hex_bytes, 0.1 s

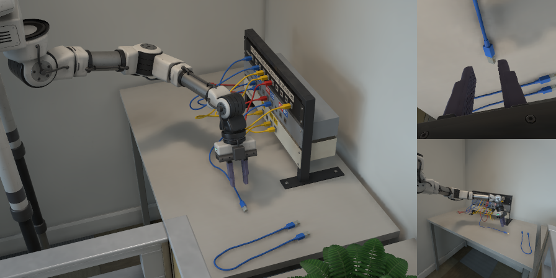R 47 1030 1226, 8 94 -32, 97 0 25, 28. Base. Camera 1111, -2 58 81, 100 4 0

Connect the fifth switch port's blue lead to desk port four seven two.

80C8088B87F48007E4BE3800800800
